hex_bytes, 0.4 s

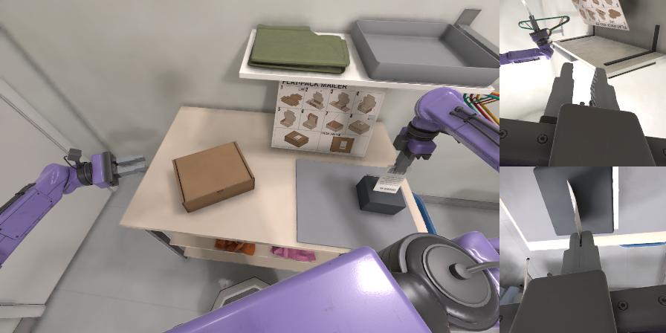R 478 503 364, 9 98 -19, 15 17 97, 0. L -340 487 369, 93 12 36, -32 -26 91, 22. Base. Head -20 54. Camera 1472, 0 81 59, 100 0 0

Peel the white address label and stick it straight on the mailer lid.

7F97E67E9800800800FFF800800800800800800C37800800800800800
